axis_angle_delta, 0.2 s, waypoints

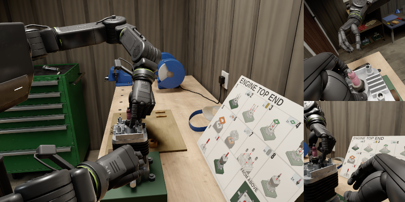R 482 -98 175, -18 76 -63, 79 49 36, 11, tips 13 27 105, 18 51 105, 3 51 105, -10 52 102, -23 53 92. L 461 46 198, -30 -14 -94, -39 92 -1, 13, tips 14 -22 105, 13 -58 105, 6 -38 52, -8 -36 47, -19 -36 42. Base. Camera 625 -479 462, -18 92 -35, 98 18 -4

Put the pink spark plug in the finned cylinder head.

right position: 0.0 0.0 0.0; rotation: -0.87 -0.34 -0.36 0.1; index: 0.0 0.1 0.0; middle: 0.0 0.0 0.0; ring: 0.0 0.0 0.0; little: 0.0 0.0 0.0
left position: -0.1 0.1 0.1; rotation: -0.03 0.00 1.00 25.1; gripper: 1.5; thumb: -0.1 0.2 0.0; index: 0.0 0.1 0.0; middle: 0.0 0.1 0.6; ring: 0.0 0.2 0.2; little: 0.1 0.2 0.3
base: 0.0 0.0 0.0
